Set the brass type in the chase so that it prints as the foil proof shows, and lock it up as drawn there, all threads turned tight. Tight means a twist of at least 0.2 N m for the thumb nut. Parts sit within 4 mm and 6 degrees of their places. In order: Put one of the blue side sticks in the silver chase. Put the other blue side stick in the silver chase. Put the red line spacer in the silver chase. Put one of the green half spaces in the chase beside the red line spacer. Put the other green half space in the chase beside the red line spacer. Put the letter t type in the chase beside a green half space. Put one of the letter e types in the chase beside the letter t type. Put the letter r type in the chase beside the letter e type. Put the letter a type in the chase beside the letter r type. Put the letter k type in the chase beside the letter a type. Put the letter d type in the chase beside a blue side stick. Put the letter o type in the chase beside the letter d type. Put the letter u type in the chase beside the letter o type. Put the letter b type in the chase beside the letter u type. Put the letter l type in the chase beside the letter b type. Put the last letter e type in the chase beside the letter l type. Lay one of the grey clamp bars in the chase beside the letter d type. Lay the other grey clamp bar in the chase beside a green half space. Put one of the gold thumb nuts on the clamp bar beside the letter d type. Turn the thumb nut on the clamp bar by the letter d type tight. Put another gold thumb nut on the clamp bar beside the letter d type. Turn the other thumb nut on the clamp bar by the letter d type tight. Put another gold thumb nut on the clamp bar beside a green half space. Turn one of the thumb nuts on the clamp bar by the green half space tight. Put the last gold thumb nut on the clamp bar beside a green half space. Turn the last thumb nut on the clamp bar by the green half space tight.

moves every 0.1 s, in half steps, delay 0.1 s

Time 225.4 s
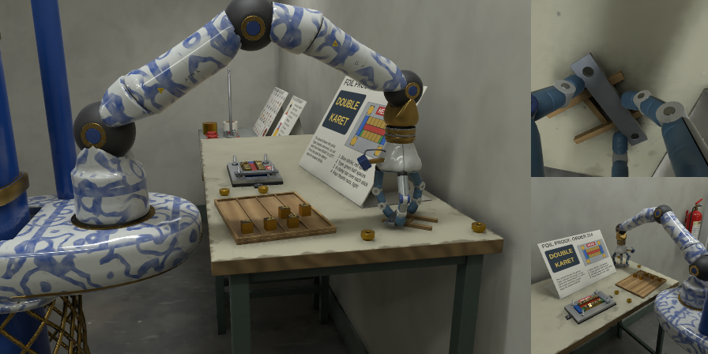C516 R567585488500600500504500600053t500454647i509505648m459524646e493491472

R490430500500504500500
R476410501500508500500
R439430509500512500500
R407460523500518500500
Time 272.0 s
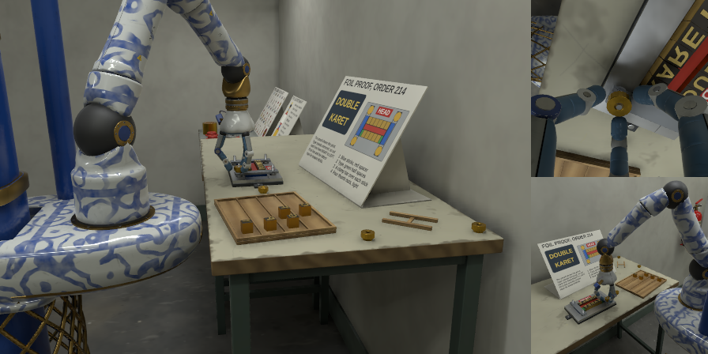C516 R482578563500600500595500530033t500476647i521512646m478512647e447465509

R502500499500386500500
R500500500500386500500
R498500501498388501500
R500500500500388503500
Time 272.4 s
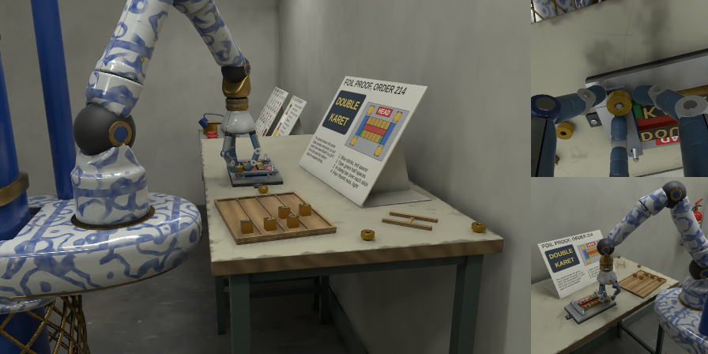C516 R482578563500600500542500591033t500476647i521512646m478512647e450465507

R500500500501384502500
R502500499501384502500e513502490
R499498498500386500500
R498498501500386500500
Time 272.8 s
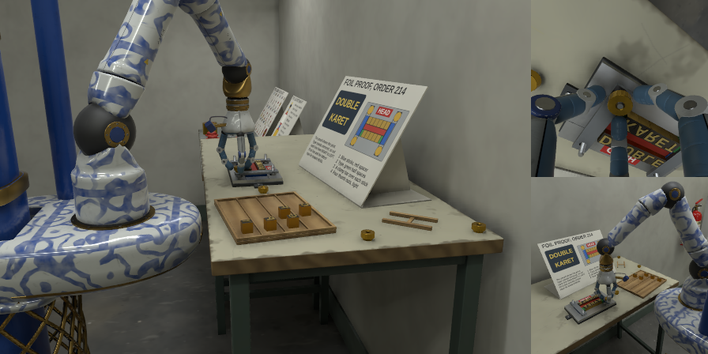C516 R482578563500600500461500592033t500476647i521512646m478512647e454465505

R500500500500386500500
R500500500500386500500
R499500498500388500500
R499500498501386502500
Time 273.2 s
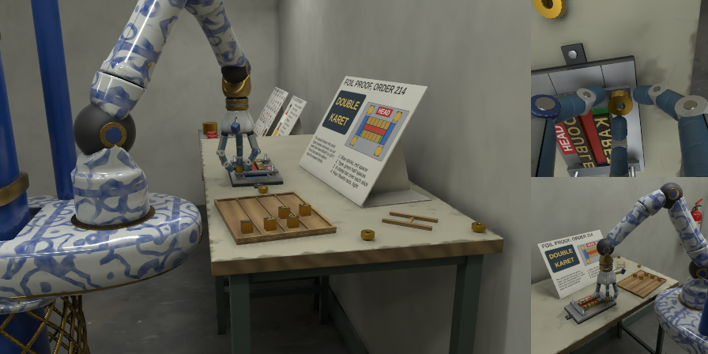C516 R482578563500600500409500542033t500476647i521512646m478512647e457466503

R502500499501386502500
R500500500500386500500
R500500500500386500500
R500500500500394500500
